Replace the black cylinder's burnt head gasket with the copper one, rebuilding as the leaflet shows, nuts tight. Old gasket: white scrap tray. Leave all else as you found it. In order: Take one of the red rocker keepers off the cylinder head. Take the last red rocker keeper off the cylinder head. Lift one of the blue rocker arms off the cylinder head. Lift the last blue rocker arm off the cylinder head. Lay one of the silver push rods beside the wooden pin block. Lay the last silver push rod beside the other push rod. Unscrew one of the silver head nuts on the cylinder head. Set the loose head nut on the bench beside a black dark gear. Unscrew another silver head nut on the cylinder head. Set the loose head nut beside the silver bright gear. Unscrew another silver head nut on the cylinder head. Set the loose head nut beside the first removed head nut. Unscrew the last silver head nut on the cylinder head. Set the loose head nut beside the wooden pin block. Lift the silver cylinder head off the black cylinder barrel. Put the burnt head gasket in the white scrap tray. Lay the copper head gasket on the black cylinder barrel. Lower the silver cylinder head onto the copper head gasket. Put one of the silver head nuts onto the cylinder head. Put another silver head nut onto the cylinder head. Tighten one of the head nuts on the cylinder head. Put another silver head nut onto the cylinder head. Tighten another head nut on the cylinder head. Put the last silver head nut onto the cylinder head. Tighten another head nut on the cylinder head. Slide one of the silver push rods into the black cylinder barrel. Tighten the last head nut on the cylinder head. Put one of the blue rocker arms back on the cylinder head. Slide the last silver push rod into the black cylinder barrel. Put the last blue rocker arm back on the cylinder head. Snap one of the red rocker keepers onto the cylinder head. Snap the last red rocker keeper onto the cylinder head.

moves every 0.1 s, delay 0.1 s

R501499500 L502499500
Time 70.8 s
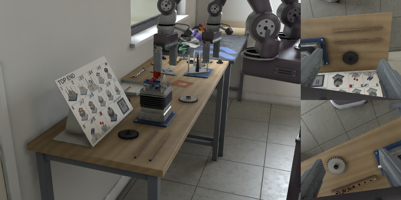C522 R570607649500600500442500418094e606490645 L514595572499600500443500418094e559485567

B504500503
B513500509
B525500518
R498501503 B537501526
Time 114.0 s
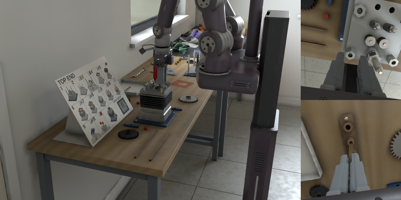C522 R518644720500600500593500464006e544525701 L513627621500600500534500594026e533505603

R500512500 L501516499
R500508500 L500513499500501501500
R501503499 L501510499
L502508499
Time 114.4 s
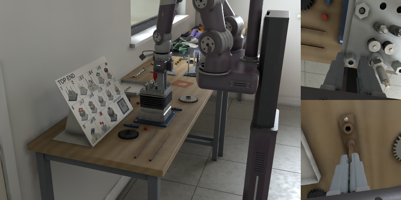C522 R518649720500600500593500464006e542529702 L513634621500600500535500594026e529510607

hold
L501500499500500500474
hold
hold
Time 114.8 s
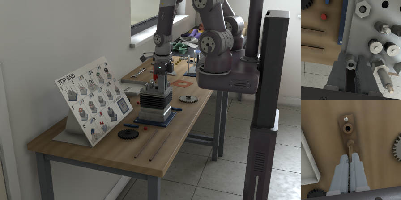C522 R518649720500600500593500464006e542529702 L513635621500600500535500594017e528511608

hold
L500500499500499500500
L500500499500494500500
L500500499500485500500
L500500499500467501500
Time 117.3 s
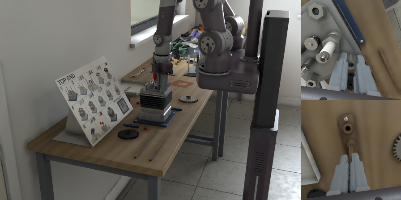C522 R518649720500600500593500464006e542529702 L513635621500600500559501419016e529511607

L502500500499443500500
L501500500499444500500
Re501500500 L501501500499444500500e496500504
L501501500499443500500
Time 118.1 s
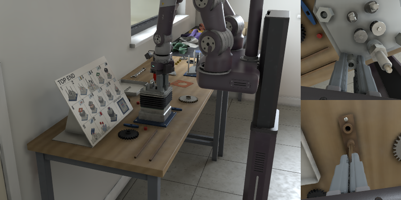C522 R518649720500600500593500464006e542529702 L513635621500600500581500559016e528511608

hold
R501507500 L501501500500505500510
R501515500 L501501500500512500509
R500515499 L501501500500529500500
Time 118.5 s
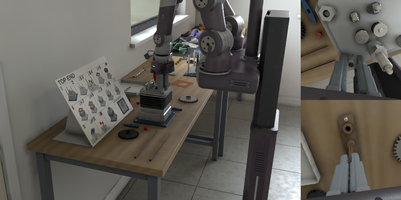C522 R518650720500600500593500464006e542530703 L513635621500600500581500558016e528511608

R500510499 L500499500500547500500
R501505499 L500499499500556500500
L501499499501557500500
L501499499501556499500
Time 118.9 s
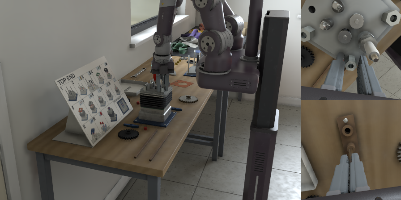C522 R518655720500600500593500464006e540534704 L513636621500600500600500500025e528511608

L500499499500556499500
L500500500500557500500
L501500500500557500500
L501499499500556500500
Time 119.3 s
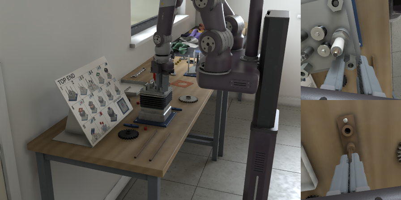C522 R518655720500600500593500464006e540534704 L513636621500600500565500424025e528511608

L501499499500556499500
L501499499501557499500
L500500500501557500500
L500500500500557500500
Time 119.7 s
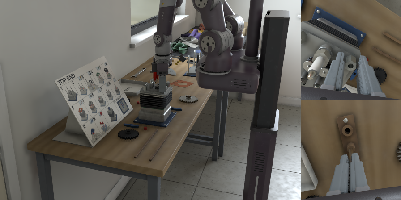C522 R518655720500600500593500464006e540534704 L513635621500600500485500401025e528511608

L501499499500556500500
L501499499500556500500
L501499499500557500500
L500499499500557499500
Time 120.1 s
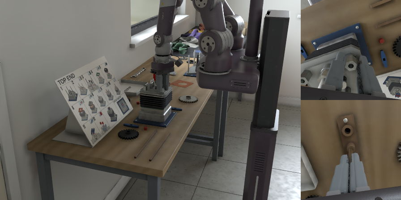C522 R518655720500600500593500464006e540534704 L513635621500600500416500446025e528511608

L500500500500556499500
L501500500501557500500
L501499499501557500500
L501499499500556500500
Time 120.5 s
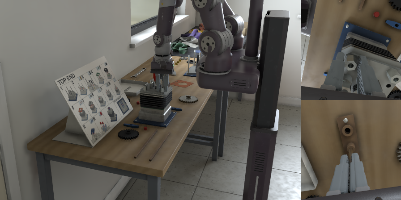C522 R518655720500600500593500464006e540534704 L513636621500600500404500530025e528511608

L500500499500556500500
L500500499500557500500
L501499500500552500488
L501499500500529500500
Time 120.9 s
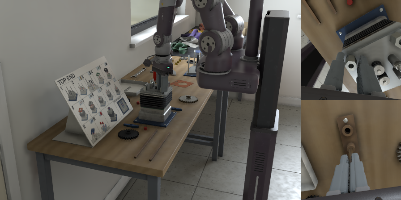C522 R518655720500600500593500464006e540534704 L513636621500600500460500592025e528511608

L501499499501501500500
L501499499500473500500
L500499499500452500500
L501499499500444500496
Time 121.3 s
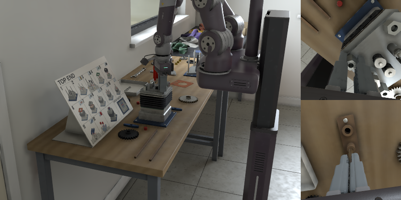C522 R518655720500600500593500464006e540534704 L513636621500600500467500595017e528511608

L501499499499443500500
L501499499499443500500
L501500499499443500500
L501500499499444500500
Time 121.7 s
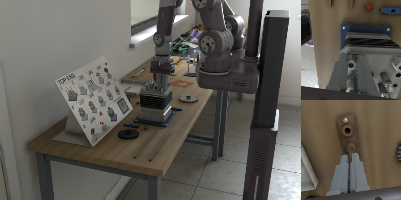C522 R518655720500600500593500464006e540534704 L513635621500600500407500537017e528511608

L501500499499444500500
L501500499499443500500
L501500499499443500500
L501500499499444500500
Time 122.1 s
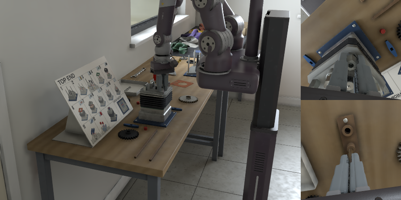C522 R518655720500600500593500464006e540534704 L513635621500600500411500454017e528511608

L501500499499444500500
L501500499499443501500
L501500499499443501500
L502500499500444500500
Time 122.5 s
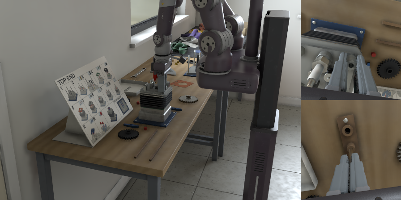C522 R518655720500600500593500464006e540534704 L513635621500600500477500403017e528511608

L502500499500444500500
L502500499500443500500
L501500499499443500500
L501500499499443501500
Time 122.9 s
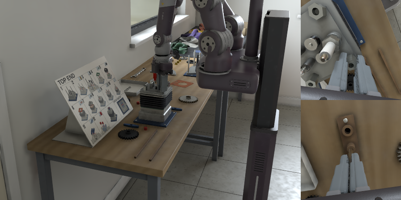C522 R518655720500600500593500464006e540534704 L513635621500600500559500419017e528511608

L501500500499443501500
L501500500500444500500
L501500500500444500500
L501500500500444500500
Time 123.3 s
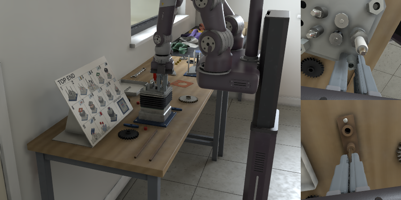C522 R518655720500600500593500464006e540534704 L513635621500600500600500492017e528511608

L501500500500447500500
L501500500499467500500
L501500500499489500500
L501500500500498500500
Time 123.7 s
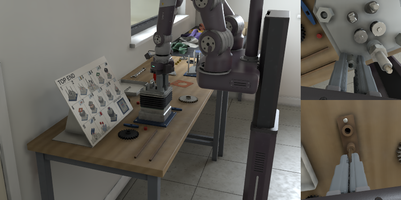C522 R518655720500600500593500464006e540534704 L513635621500600500581500559017e528511608

hold
hold
R501501499500500500510 L501500500500505500510
R501499499 L501500500500512500508
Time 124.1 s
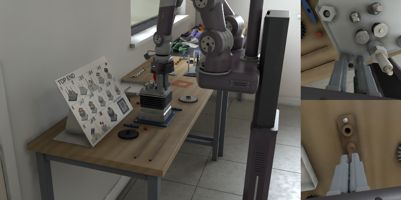C522 R518655720500600500593500464006e540534704 L513635621500600500580500560017e528511608

R501487499 L501500500500529500500
R501473499500503500500 L501500500500547500500
R500471498500519500500 L501500500501556500500
R499476496500537500500 L501500500501558499500
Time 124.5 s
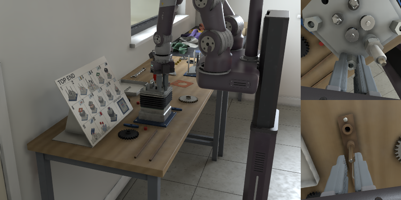C522 R518650720500600500593500463016e542530702 L513635621500600500597500523017e528511608

R498479494500547500500 L500500499500557499500
R498480491499550500500 L500500499500556500500
R497481489499550499500 L501499499501557500500
R497482488500550499509 L501499499501557500500
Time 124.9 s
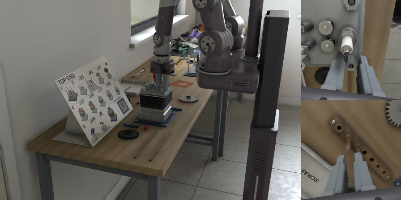C522 R517640717499600500551500414016e546522698 L513636621500600500580500441025e528512608

R497484487500551500500 L501499499500557500500
R496485486500551500500 L501500499500557499500
R496486486499550500500 L501500499500556499500
R496487487499550500500 L500499499500556500500
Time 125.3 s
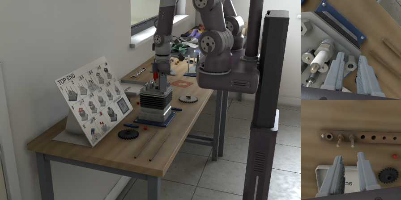C522 R515633712500600500477500403025e547517693 L513636621500600500507500400025e528511608

R497489488500551500500 L501499500501557500500
R497490488500551500500 L501500500501557500500
R497490488499551500500 L501500499500556500500
R497491489499550500500 L501499499500556500500
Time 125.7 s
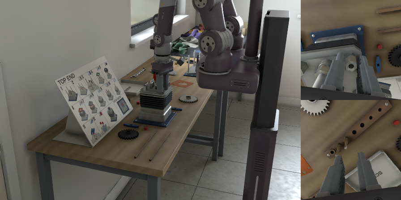C522 R513629707500600501416500446025e549514689 L513636621500600500429500430025e528511608

R498492490500550500500 L501499499500557499500
R498493490500551500500 L500499499500557500500
R498494491500551500500 L500499500501557500500
R499495493499549500500 L501500500500557500500
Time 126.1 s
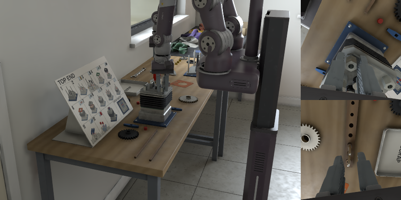C522 R511625703500600500402500520025e550512685 L513635621500600500400500508025e528511608

R500496496499542500500 L501500499500556500500
R500497498500532500500 L501499499500556500500
R500498499500518500500 L501499499500556500500
R501499499500506500500 L501499499500552499488
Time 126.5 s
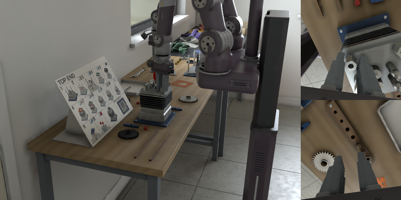C522 R511624701500600500433500574025e550511684 L513635621500600500441500581025e528511608

L501500499500529499500
L501500499501501500500
L501500499500473501500
L501500499499452500500
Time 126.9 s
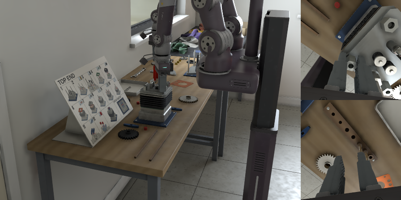C522 R511624701500600500437500577025e550511684 L513635621500600500481500598019e527511608

L501500499500444500500
L501500499500443500500
L501500499499444500500
L501500499499444500500
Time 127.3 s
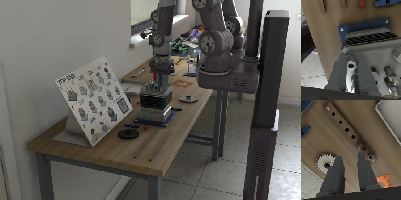C522 R511624701500600500437500577025e550511684 L513635621500600500417500556019e527511608

L501500499499443500500
L501500499499443500500
L501500499500444500500
L501500499500444500500
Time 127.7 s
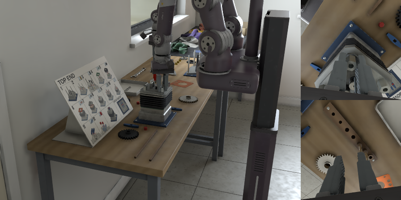C522 R511624701500600500436500577025e550511684 L513635621500600500403500474019e527511608

L501500499499443500500
L501500499499443500500
L501500499500443501500
L501500499500443501500
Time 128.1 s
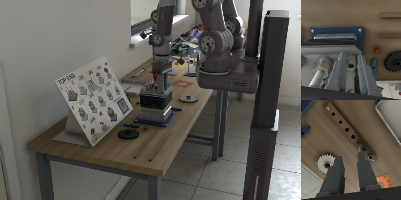C522 R511624701500600500436500577025e550511684 L513635621500600500457500410019e527511608

L501500499499444500500
L501500499499444500500
L501500499499443500500
L501500499499443501500
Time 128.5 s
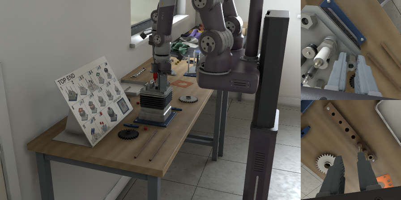C522 R511624701500600500436500577025e550511684 L513635621500600500540500408018e528511608

L501500499499444501500
L501500499500444500500
L501500499500443500500
L501500499499443500500
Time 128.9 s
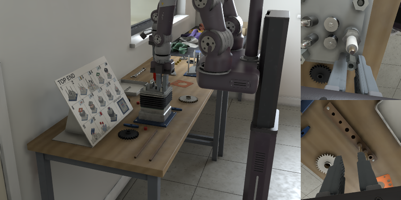C522 R511624701500600500436500577025e550511684 L513635621500600500596500471018e528511608

L501500499499444500500
L501500499500448500500
L501500499500467500500
hold
